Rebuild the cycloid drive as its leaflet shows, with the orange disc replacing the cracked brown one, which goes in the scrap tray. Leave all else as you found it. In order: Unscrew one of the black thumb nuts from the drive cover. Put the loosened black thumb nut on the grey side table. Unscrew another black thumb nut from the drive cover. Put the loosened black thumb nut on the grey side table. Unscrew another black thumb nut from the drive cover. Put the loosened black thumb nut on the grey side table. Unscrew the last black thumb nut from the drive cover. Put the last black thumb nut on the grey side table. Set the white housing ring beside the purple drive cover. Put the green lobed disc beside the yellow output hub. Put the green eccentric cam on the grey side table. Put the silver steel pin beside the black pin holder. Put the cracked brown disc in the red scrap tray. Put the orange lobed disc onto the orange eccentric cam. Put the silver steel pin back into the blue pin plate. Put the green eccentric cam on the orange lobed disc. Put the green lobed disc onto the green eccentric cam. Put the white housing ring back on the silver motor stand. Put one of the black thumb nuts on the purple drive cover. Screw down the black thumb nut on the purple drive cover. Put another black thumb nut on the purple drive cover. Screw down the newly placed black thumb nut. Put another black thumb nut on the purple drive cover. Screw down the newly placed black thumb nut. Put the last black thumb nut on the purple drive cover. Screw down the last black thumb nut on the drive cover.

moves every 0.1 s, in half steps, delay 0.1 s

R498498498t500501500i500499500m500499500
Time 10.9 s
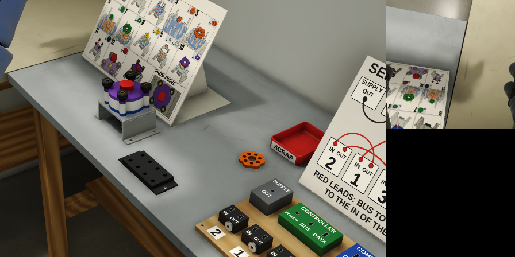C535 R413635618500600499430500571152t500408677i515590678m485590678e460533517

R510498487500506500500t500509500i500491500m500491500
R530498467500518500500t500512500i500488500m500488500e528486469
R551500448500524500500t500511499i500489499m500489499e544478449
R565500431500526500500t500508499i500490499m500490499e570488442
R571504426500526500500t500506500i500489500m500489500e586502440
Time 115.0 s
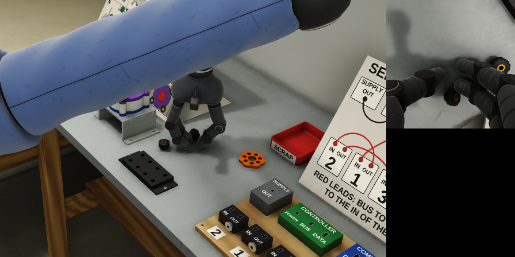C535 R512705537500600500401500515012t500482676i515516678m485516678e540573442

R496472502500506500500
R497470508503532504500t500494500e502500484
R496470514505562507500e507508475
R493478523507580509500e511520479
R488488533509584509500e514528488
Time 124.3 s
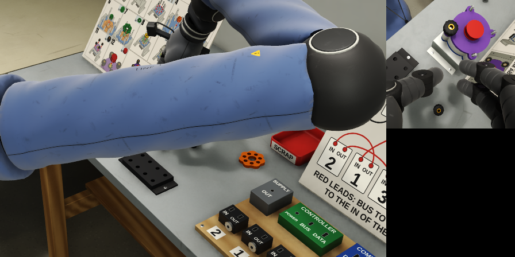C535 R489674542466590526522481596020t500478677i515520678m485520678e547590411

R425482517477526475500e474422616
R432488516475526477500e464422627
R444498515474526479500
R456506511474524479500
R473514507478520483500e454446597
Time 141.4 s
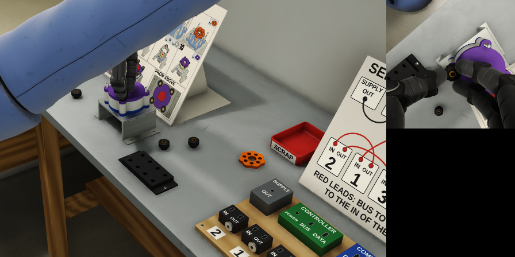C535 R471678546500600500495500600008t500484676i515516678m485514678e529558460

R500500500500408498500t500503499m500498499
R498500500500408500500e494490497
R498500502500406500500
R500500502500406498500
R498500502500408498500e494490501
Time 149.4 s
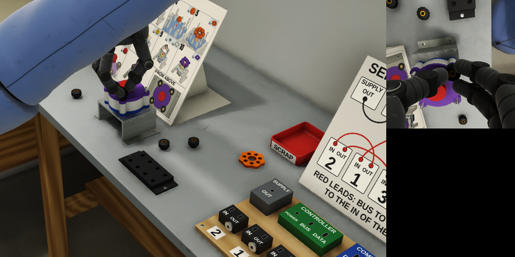C535 R472678547500600500416500446006t500485676i515514678m485514677e524550459

R496500502500402498500e490488503
R496502502500402500500
R496502502500402500500e490488501
R496500500500402498500t500505498i500495498m500496499
R494500499500402498500
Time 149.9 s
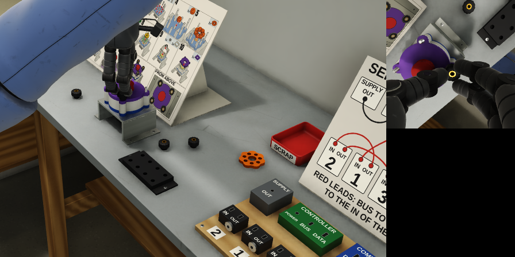C535 R471678547499600500491500400006t500485676i515514678m485513677e520546460

R494502499500402500500t500506498i500494498m500495499e492488501
R496500500500422500500i500495498
R496498500500460500500t500500499i500499499m500499499
Rt500490502i500507500m500507500
R496502502t500486503i500511501m500511501
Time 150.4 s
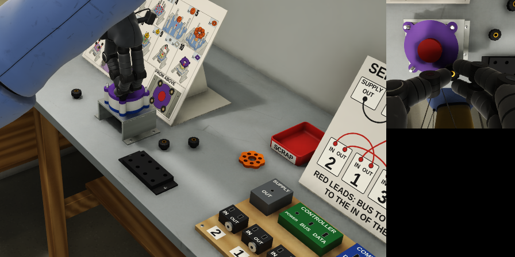C535 R471678547500600500558500419000t500489674i515512677m485512677e517542460

R496504502t500485503i500511501m500512501
R498508500i500506501m500506501
R498510500t500497500
R496510500t500501500
R496506500t500506500i500495500m500495500
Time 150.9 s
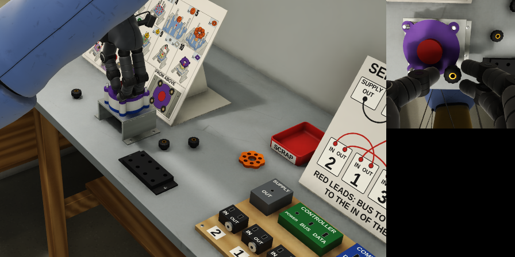C535 R471680547500600499559500419028t500473677i515523678m485524678e518543461

R498502500m500494500
Rt500506500i500494500m500494500
Rt500503499i500498499m500498499
R496498500t500507497i500495498m500495498
Rt500511496i500492497m500492497
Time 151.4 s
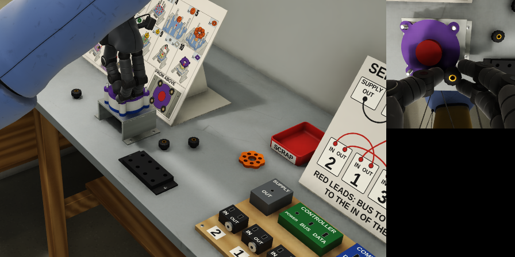C535 R471681547500600500559500419016t500480677i515518678m485519678e518544462

R496498500500482500500t500512495i500491497m500490496
R496498500500444500500e494492497
R496498498500418498500m500490497
R496496498500410498500e490486499
R496496498500408500500
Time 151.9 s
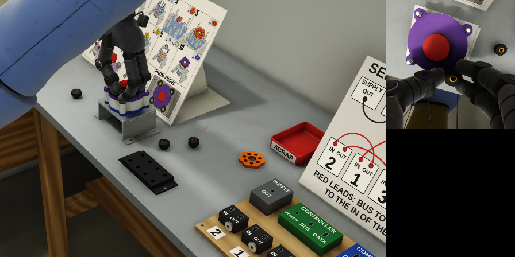C535 R471681547500600500584500445012t500482676i515516677m485518678e517542462

R496498498500408500500e492488497
R498498498500426500500
R498494500500462500500
R498492500
R498492500t500509497i500494498m500491497
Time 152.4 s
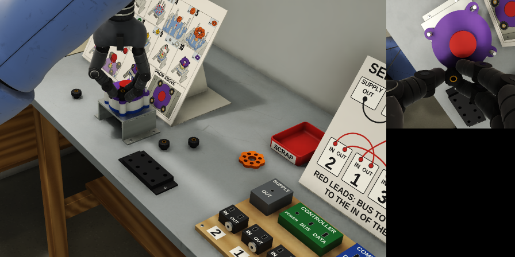C535 R470681546500600500599500511012t500482676i515516677m485518678e514539462

hold
hold
R496496500
hold
hold
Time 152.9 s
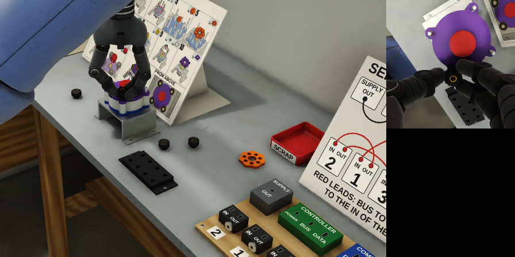C535 R471680546500600500599500511013t500482676i515516677m485518678e514539461

R498490500
R498480500500502500500
R498470500500506500500
R505466495500514500500e495486477
R526474481500532500500
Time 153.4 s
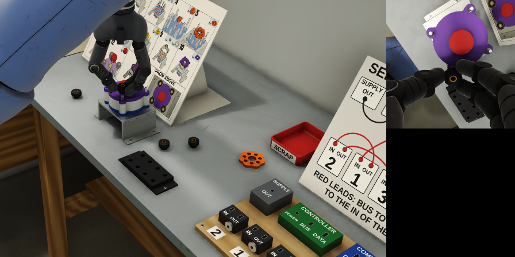C535 R471676546500600500600500509013t500482676i515516677m485518678e513537459

R549488464500548500500
R571510446500554500500
R586528438500556500500t500511496i500493498m500489496e543536425
R586546438498556500500
R580558441498554498500
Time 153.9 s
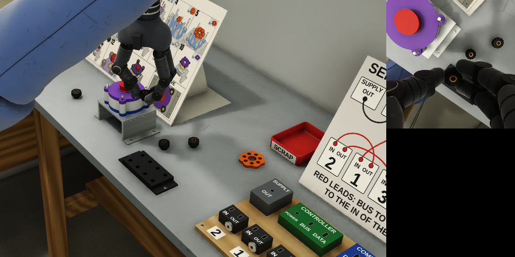C535 R486676535499600501595501467013t500482676i515516677m485518678e521541442

R569572450498554498500
R555580458500554498500
R535574474500554498500e549580482
R516562486498552498500e554594490
R504548497498536498500e547586496
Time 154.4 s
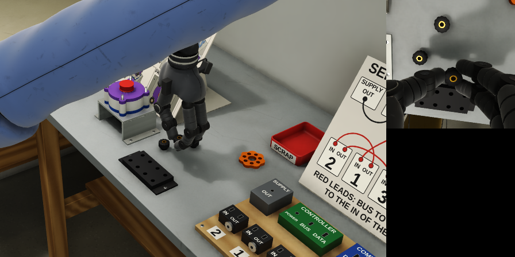C535 R504696523499600500566501425012t500482676i515516678m485518678e534559431

R500534500500518498500e526554503
R496522500
R494514499
R496506500
hold
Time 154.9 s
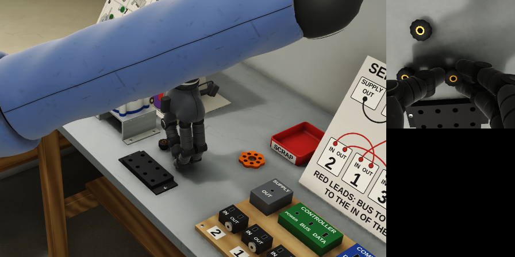C535 R505705522500600500551500414012t500482676i515516678m485518678e540571432

hold
Rt500508497i500495498m500492497
R498498502t500503499i500498499m500497499
Rt500499500i500501500m500501500
Rt500498500i500502500m500502500
Rt500497500i500503500m500503500
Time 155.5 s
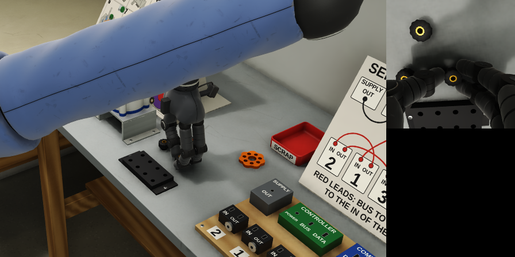C535 R505706522500600500552500414015t500481676i515517678m485519678e540571432

Rt500496500i500504500m500504500
Rt500496500i500506500m500504500
Ri500504500
Rt500498500
hold
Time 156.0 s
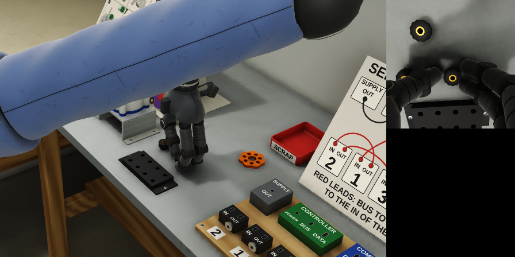C535 R505706522500600500552500414025t500476676i515523678m485524678e540571432

R498496500
R498490500
R498482500
R498472500
R496464500t500496500i500505500m500504500
R494452503500498500500t500487500i500513500m500513500
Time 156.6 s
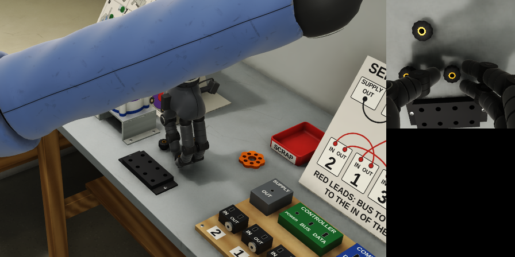C535 R505702522500600500552500414027t500475676i515524678m485524678e540570431

R489438511500496500500t500480500i500521500m500520500
R475424525500494500500t500475500i500525500m500525500e477456509
R461418540498494500500t500477500i500523500m500523500e470446529
R447422556498494500500e470450549
R437432567500494500500e468458561
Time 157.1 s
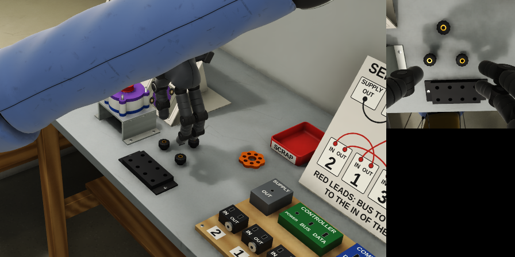C535 R500685527500600500555500416081t500447677i515551678m485551679e534559432

R431446572500494500500e469464573
R428456576500494500500e468470581
R426470580500494502500e467478587
R426484578500494502500
R440504563500494500500
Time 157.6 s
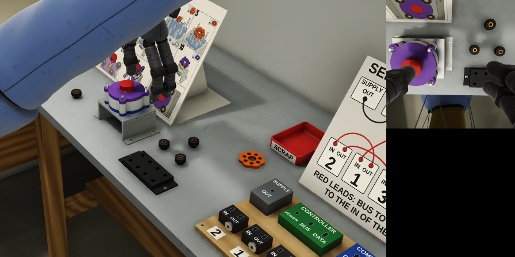C535 R482672547500600500559500420095t500440677i515558678m485558679e524548454

R456520545502496500500
R477530521502498500500
R491530505502498500500
R496518500
hold
